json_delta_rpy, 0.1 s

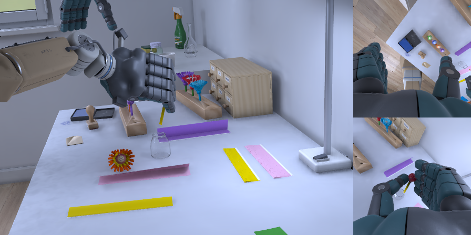R 464 -466 167, 85 -14 -51, 4 -94 33, 15, tips 0 -23 180, 43 18 183, 14 18 183, -14 18 183, -43 18 183. L 679 -5 320, 0 0 -100, 0 -100 0, 156, tips 0 97 180, 43 -93 183, 14 -93 183, -14 -93 183, -43 -93 183. Camera -381 -1169 428, 75 59 -29, 60 -80 -8

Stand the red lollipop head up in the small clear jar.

{"right": {"position": {"x": 0.0, "y": 1.0, "z": 0.3}, "rotation": {"roll": 0.5, "pitch": -0.4, "yaw": -0.1}, "grip": 0.00}}
